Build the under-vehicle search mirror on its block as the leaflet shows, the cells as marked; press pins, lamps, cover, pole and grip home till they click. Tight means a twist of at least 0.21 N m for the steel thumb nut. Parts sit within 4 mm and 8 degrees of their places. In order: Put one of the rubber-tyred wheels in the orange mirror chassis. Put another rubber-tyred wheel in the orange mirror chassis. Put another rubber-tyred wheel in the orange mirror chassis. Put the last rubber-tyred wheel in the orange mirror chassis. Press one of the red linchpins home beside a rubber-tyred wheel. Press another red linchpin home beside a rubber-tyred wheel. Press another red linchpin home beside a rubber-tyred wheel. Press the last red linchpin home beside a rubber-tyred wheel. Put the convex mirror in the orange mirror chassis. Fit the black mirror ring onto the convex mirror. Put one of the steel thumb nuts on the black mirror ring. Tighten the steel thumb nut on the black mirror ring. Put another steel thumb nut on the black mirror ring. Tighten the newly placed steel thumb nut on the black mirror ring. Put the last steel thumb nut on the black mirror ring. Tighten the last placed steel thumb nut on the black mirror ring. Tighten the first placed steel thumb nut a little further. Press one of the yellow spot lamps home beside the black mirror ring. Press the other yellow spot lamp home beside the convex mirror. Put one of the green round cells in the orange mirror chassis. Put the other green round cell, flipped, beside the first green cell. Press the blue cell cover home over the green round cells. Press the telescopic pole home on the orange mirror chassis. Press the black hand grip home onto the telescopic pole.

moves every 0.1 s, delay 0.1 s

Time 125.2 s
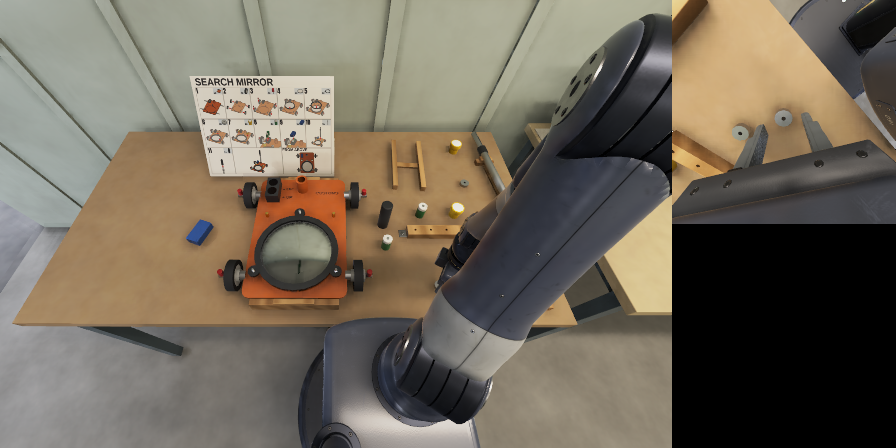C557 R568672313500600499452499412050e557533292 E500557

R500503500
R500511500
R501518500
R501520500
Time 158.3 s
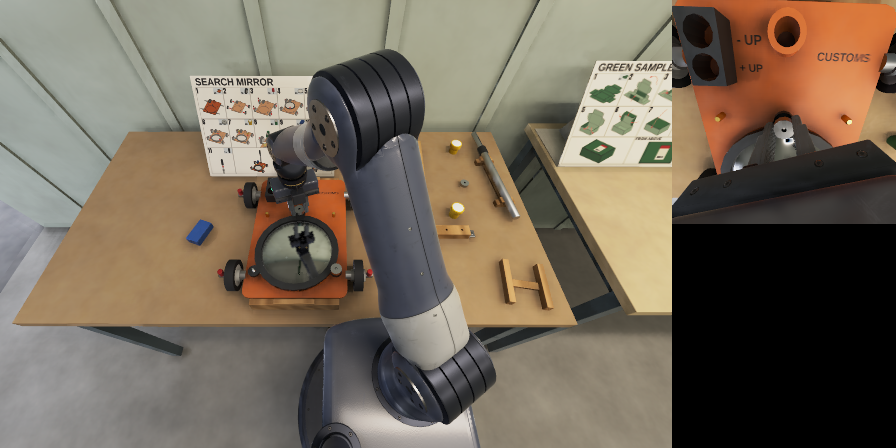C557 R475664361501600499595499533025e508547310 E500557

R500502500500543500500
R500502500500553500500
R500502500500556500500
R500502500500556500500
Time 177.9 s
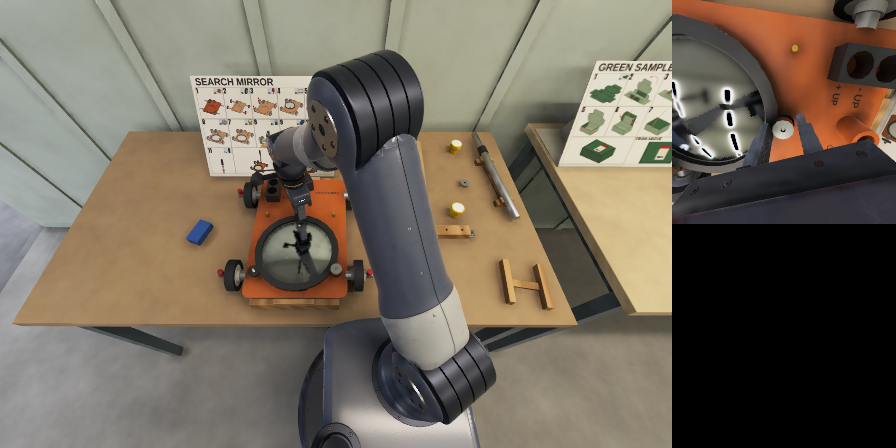C557 R475664361501600500450500587036e508547310 E500557

R500500500500450500500
R500500500500450500500
R500500499500450500500
R501500500499450500500
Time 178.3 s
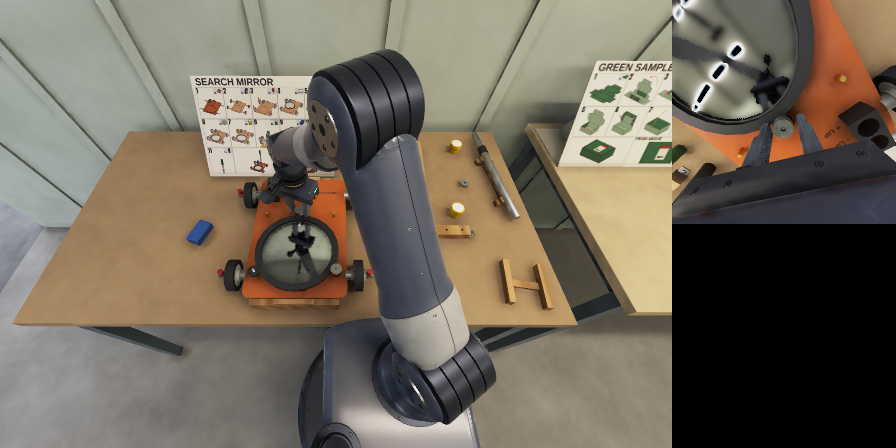C557 R475664361501600500404501529036e508546309 E500557

R501500500499449500500
R500501500500450500500
R500500499500451500500
R500500499500450500500
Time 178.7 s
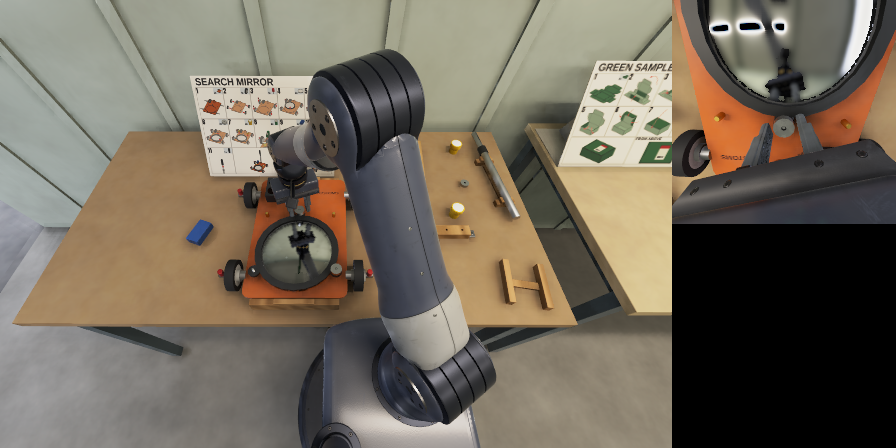C557 R475664361501600500410501456036e508547310 E500557

R501500500500454501500
R501500500500473500500
R501500500500491500464
hold
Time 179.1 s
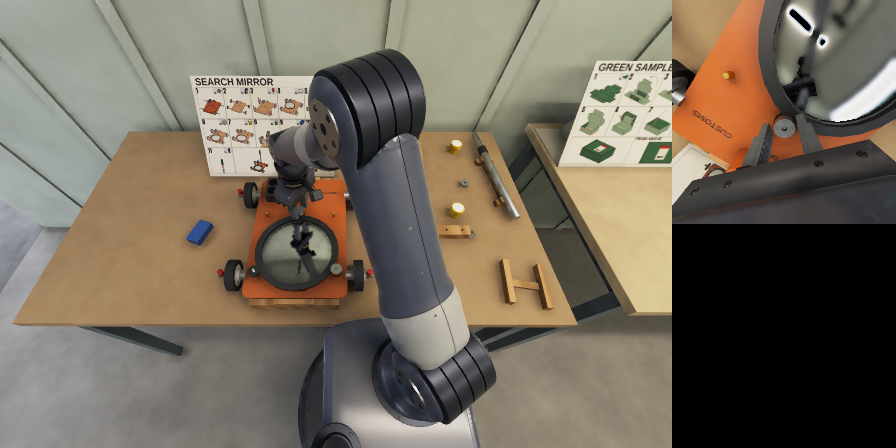C557 R475664361500600500452500412036e508546310 E500557

hold
hold
R500500500500505500500
R500500500500524500500
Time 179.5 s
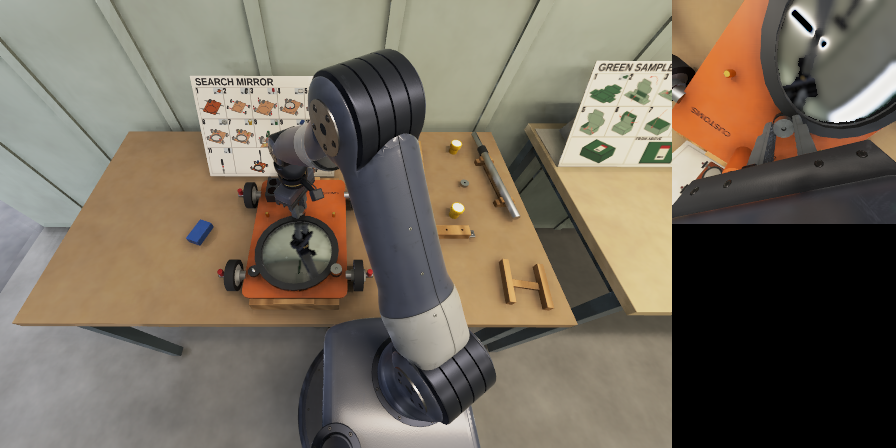C557 R475664361500600500453500412027e508546310 E500557

R500500500500543500500
R501500500500550500500
R501501500500551500500
R500501500500551499500
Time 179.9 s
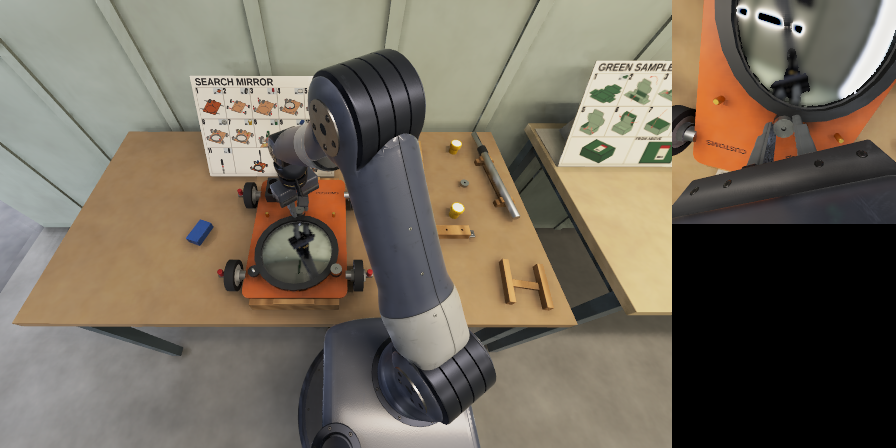C557 R475664361500600500415500447027e508546310 E500557

R500501500500552499500
R500500500501552500500
R500500499501547500500
R500500499500528500500
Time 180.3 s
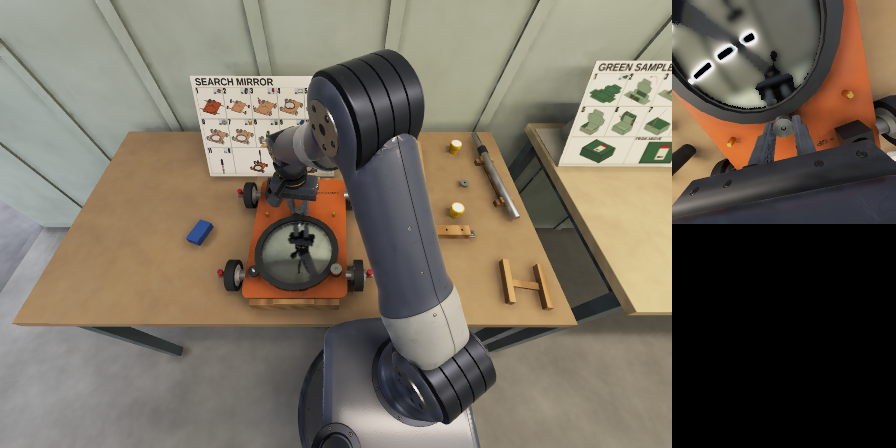C557 R475664361501600500402501522026e508547310 E500557

hold
hold
R500500499500501500500
R499500499500507500500
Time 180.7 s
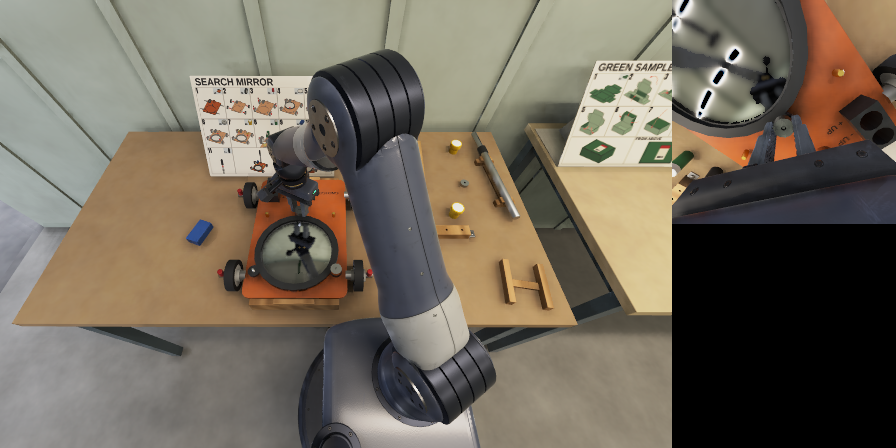C557 R475664361501600500411501545025e508547310 E500557

R499500499500514500500
R499500499500517500500
R499500499500518500500
R499500499500518500500
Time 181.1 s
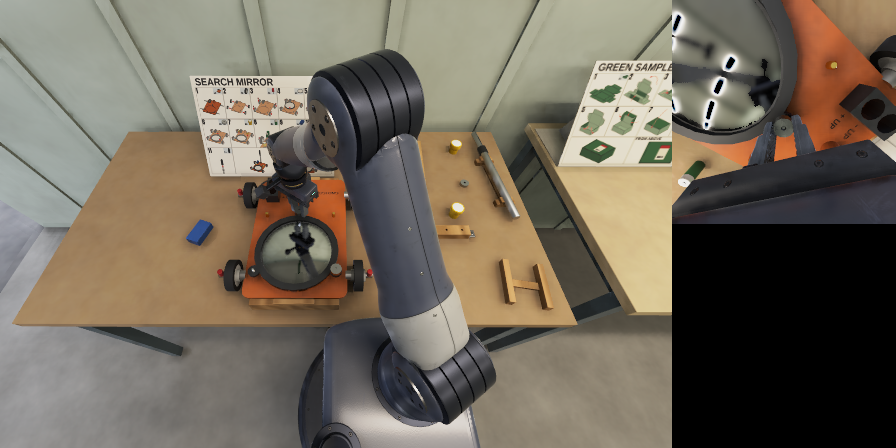C557 R475664361501600500420501560025e508547310 E500557

R499500500500518500500
R499500500500517500500
R499500500500517500500
R499500500500518500500
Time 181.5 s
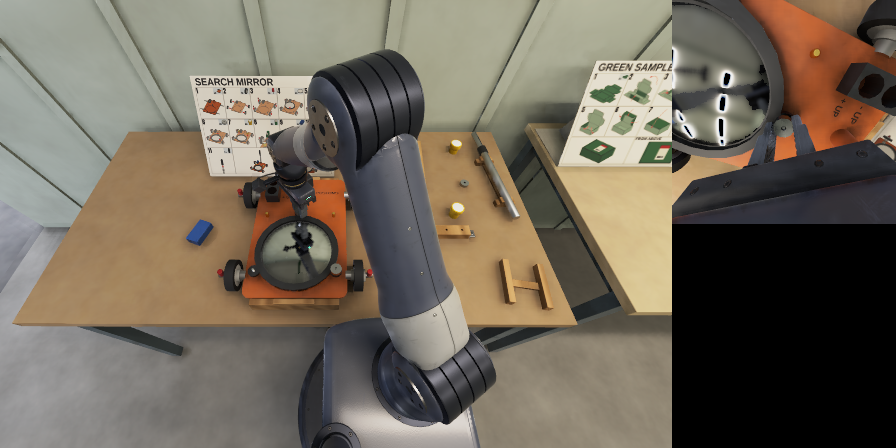C557 R475664361501600500439501579025e508547310 E500557

R499500500500518500500
R499500500500518500500
R499500500501517500500
R499500500501513500500
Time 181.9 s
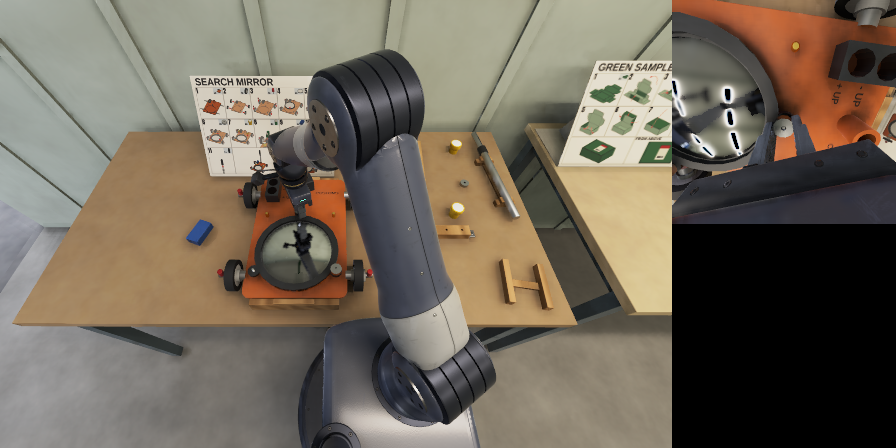C557 R475664361501600499462501592025e508547310 E500557

R499500500500509500500
R499500500500507500500
R499500500500506500500
R499500500500506500500
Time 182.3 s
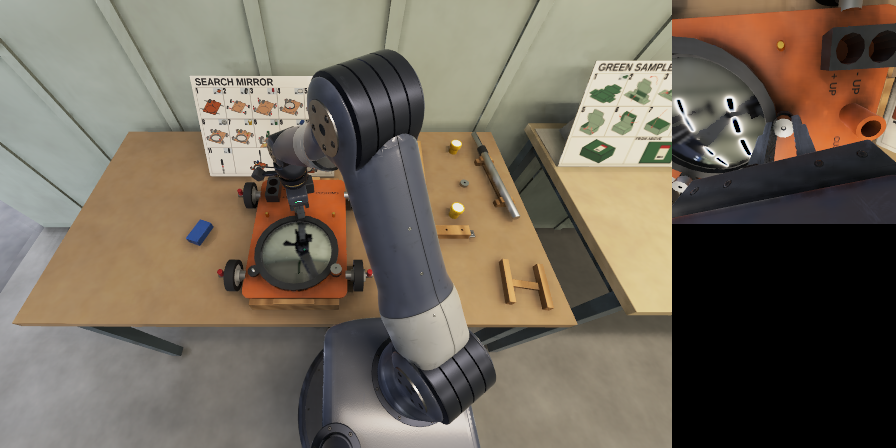C557 R475664361501600500476501597025e508547310 E500557

R499500500500506500500
R499500500500506500500
R499500500500506500500
R499500500500506500500
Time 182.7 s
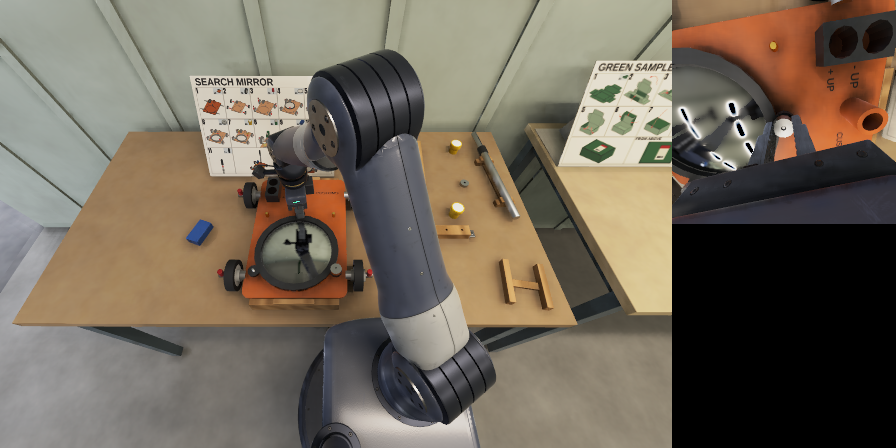C557 R475664361501600499485501599025e508547310 E500557

R499500500500506500500
R499500500501506500500
R499500500501506500500
R499500500500506500500
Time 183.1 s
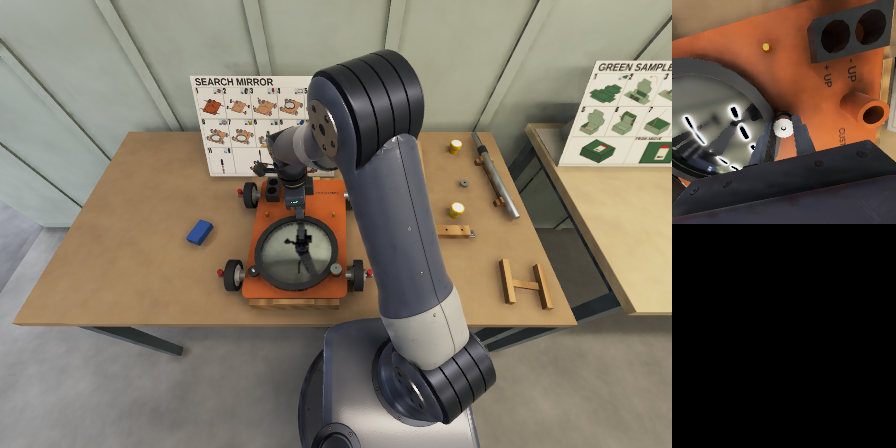C557 R475664361502600499494501600025e508547310 E500557

R499500500500506500500
R499500500500506500500
R499500500500507500500
R499500501500507500500
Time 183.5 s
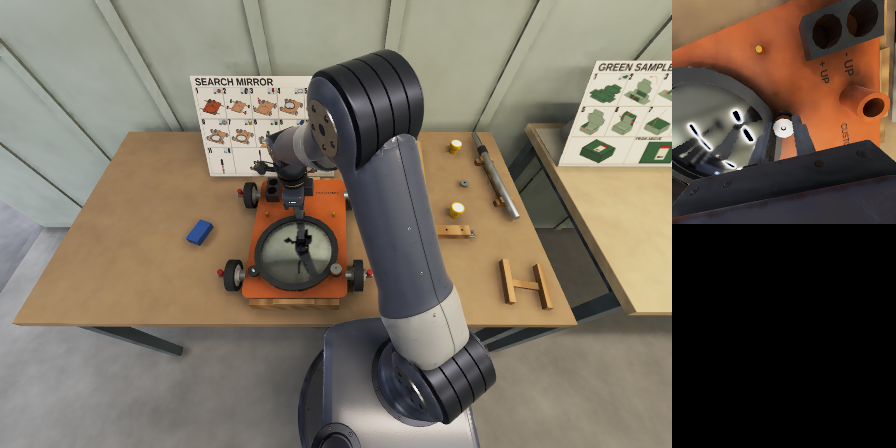C557 R475664361502600499502501600025e507547310 E500557

R499500501500506500500
R499500501501506501500
R499500501501506501500
R499500501500506500500
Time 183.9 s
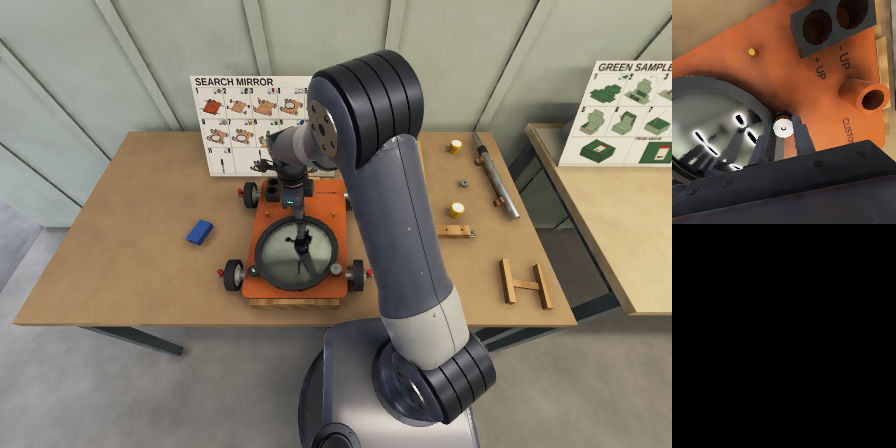C557 R475664361502600499511501599025e508547310 E500557

R499500501500506500500
R499500501501507500500
R499500501501507501500
R499500501501506501500
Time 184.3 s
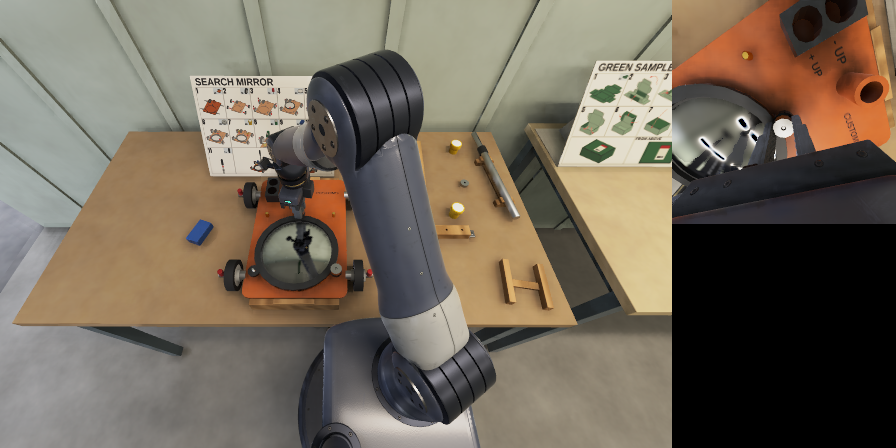C557 R475664361502600499520501598025e507547310 E500557

R499500501501506500500
R500500500500500500500
hold
hold
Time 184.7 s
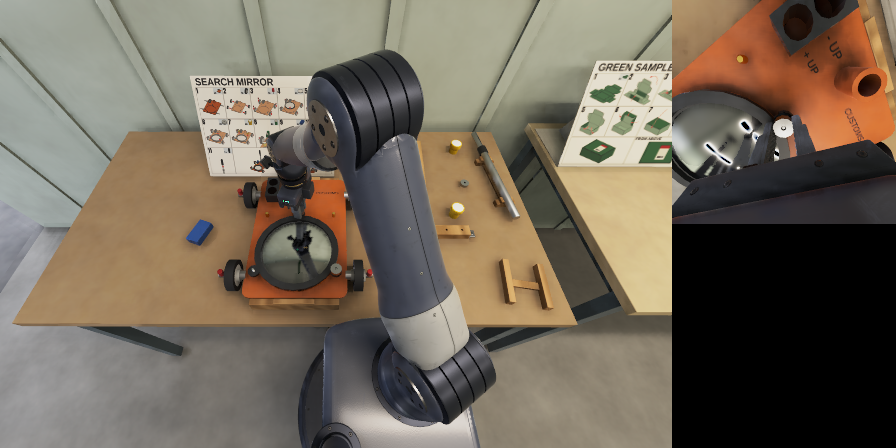C557 R475664361502600499526500597025e508547310 E500557

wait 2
R500500500500500500500
R499500500500506501500
R499500501501513501500
R498500501501517501500
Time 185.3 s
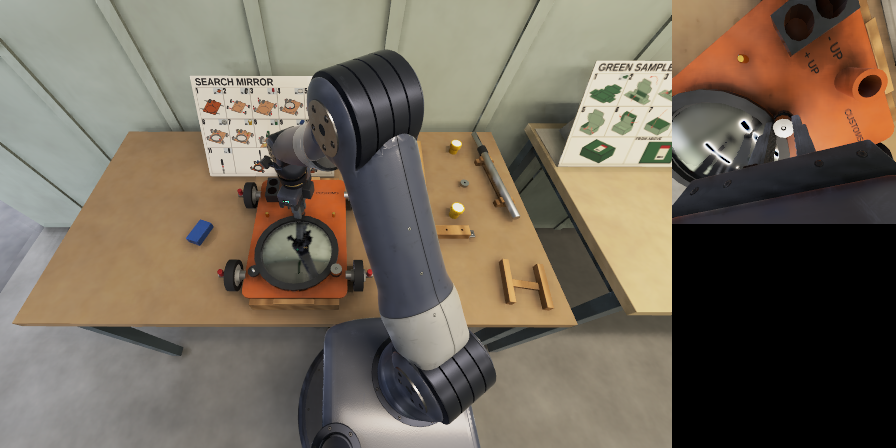C557 R475664361502600499528500596025e508547310 E500557

R499500501501516501500
R499500501501511501500
hold
hold
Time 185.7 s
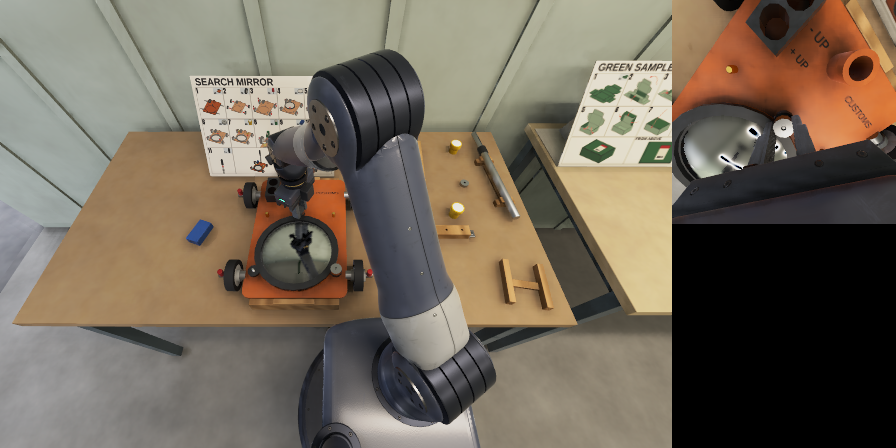C557 R475664361501600499546500589025e508547310 E500557

R500500500500500500500
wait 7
R500500500500500500511
hold
hold
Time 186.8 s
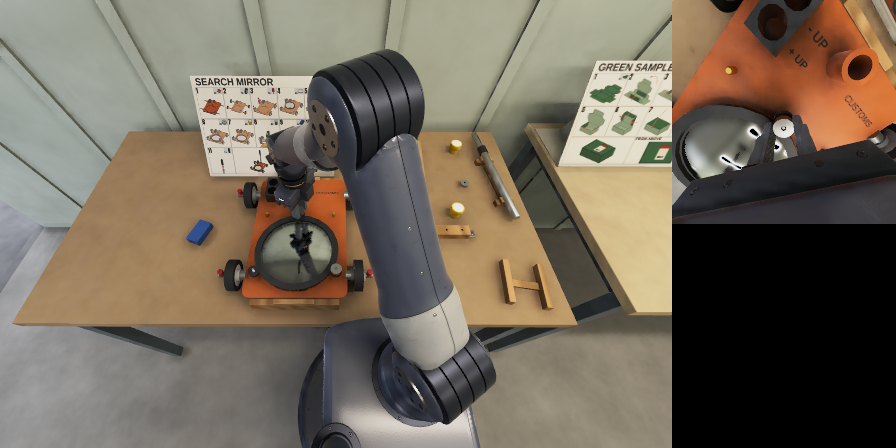C557 R475664361501600499546500589031e508547310 E500557

hold
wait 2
R504486504501499501500
R509474511501496501503
R523477526500489501500
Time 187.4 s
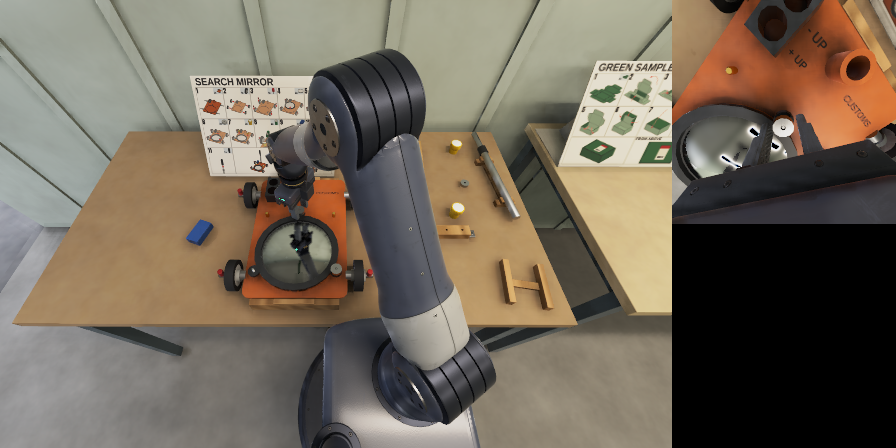C557 R476662361501600500546500589036e509546309 E500557

R537489540500482500500
R546497544500479500500
R549500542500478500500
R552502539500479500500
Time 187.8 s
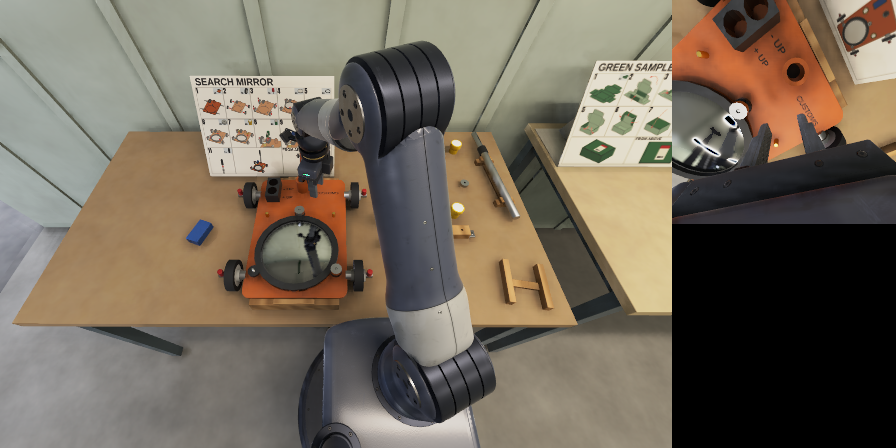C557 R489655376500600500524500597039e516546314 E500557

R555503536500479500503
R556504531500479500500
R557505528501480500500
R559506525501480500500
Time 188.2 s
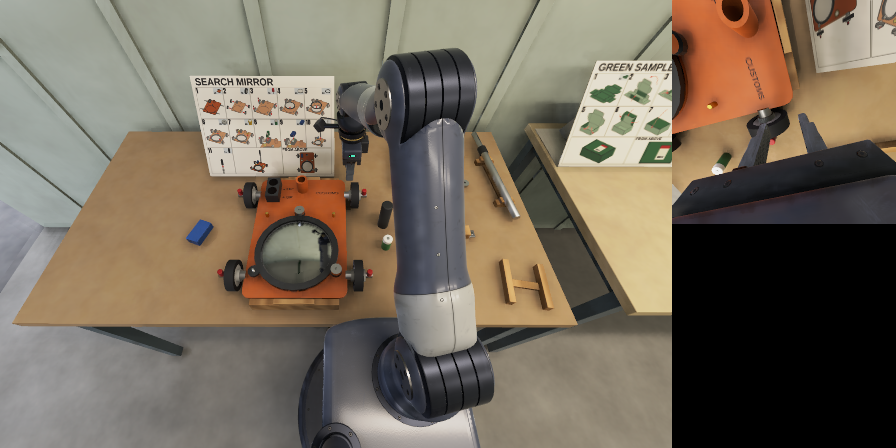C557 R512656392500600498492502600042e527552323 E500557

R561506522500480500503
R562507518500480500500
R562507514501480499500
R563508510501481499500
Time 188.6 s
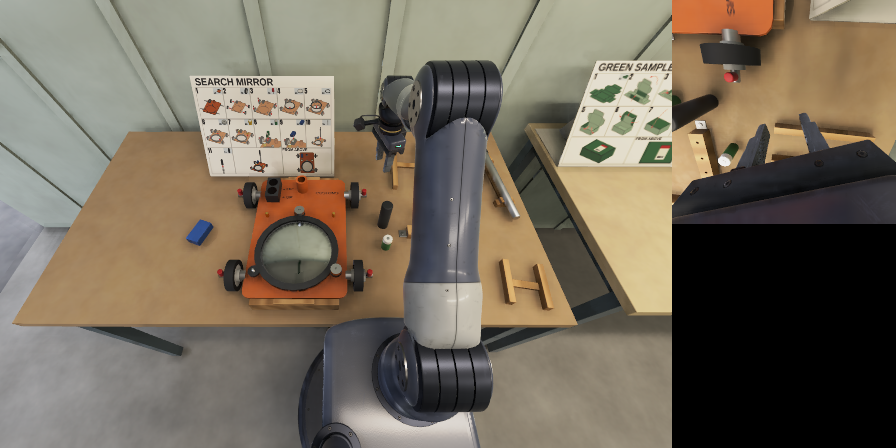C557 R538659402499600498463501593045e539558330 E500557

R564508508500481500500
R564509504500481500500
R564509500501481500504
R564510497501482500500
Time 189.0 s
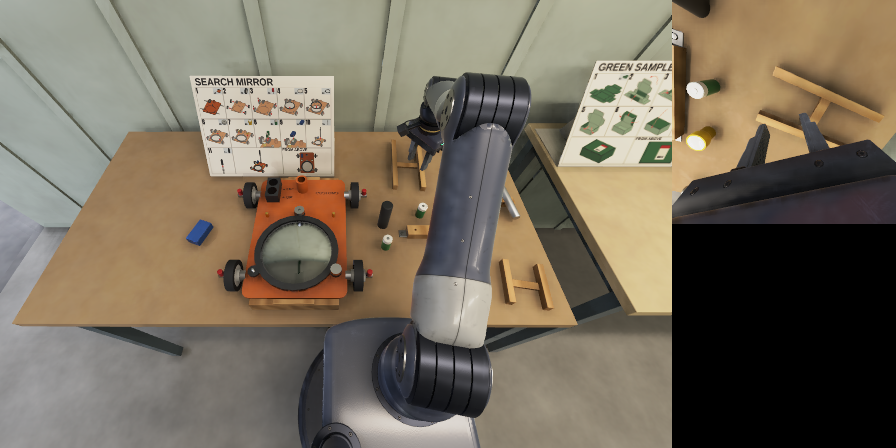C557 R566663406499600498438501579045e553564333 E500557

R563512494500482500500
R557513492500483499500
R549513491500486499500
R537514492500489499500
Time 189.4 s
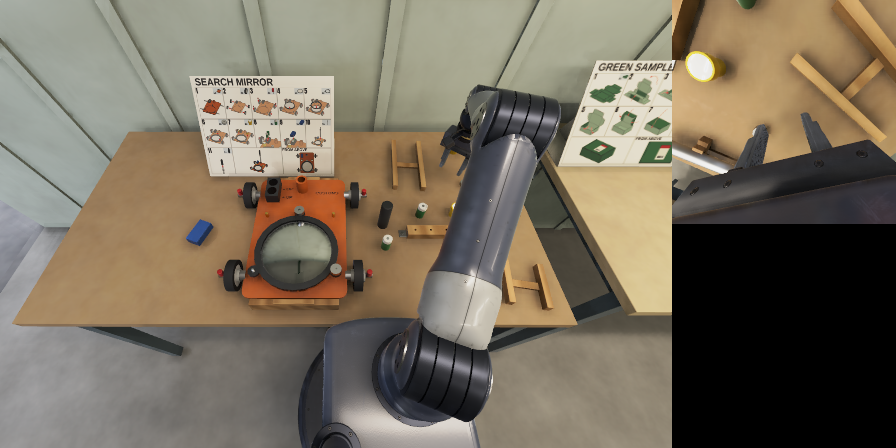C557 R593667404499600498419500559049e567571334 E500557

R524513494500493500500
R511508497
hold
hold
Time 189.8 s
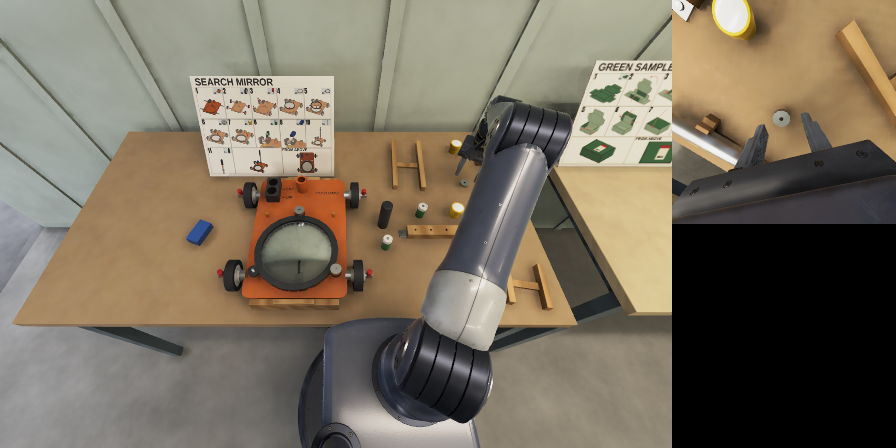C557 R604672402499600498413500550049e573576334 E500557

hold
hold
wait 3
R501510498501499499500
R502519498501498499500
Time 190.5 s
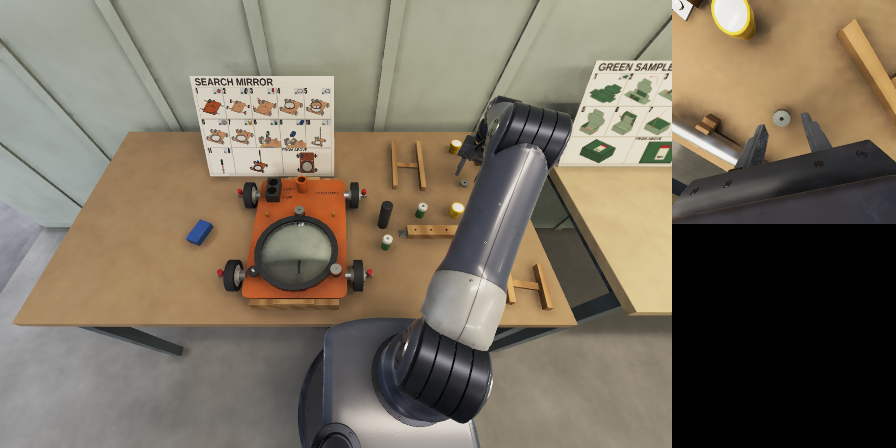C557 R604672402499600498413501550049e573576334 E500557

R502521498
R501518499
R500510499501500500500
hold
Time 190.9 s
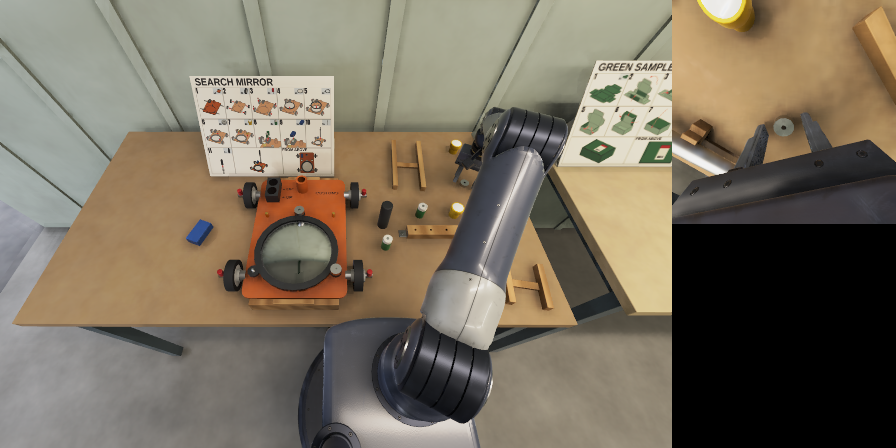C557 R605680401500600499412501548049e574579335 E500557

hold
R500500500500500500461
hold
hold
